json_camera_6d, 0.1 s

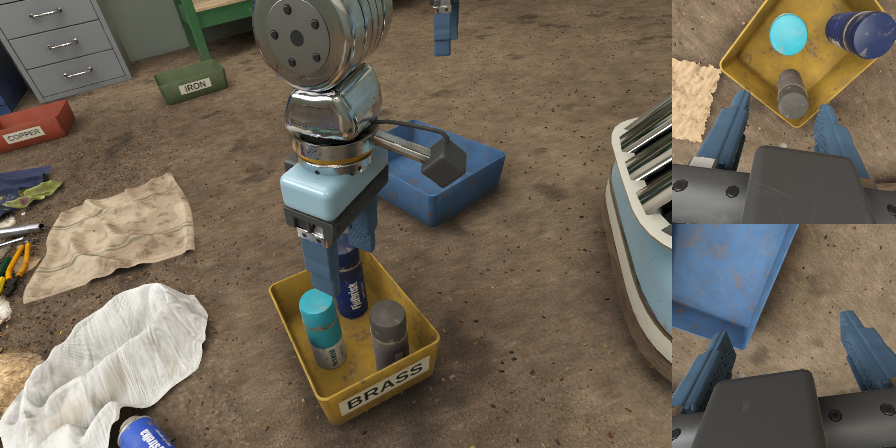R 214 -355 768, 15 78 61, 34 -62 71, 94. L 9 36 404, 7 75 66, 55 -58 60, 58. Camera 484, -15 -78 -61
{"right": {"position": [0.214, -0.355, 0.768], "rotation": [-0.927, -0.100, 0.362, 0.343, -0.618, 0.707], "gripper": 0.094}, "left": {"position": [0.009, 0.036, 0.404], "rotation": [-0.835, -0.317, 0.449, 0.545, -0.582, 0.603], "gripper": 0.058}}

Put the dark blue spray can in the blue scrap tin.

{"right": {"position": [0.234, -0.390, 0.808], "rotation": [-0.927, -0.102, 0.361, 0.343, -0.620, 0.706], "gripper": 0.094}, "left": {"position": [0.007, 0.028, 0.430], "rotation": [-0.739, -0.466, 0.488, 0.674, -0.536, 0.509], "gripper": 0.058}}
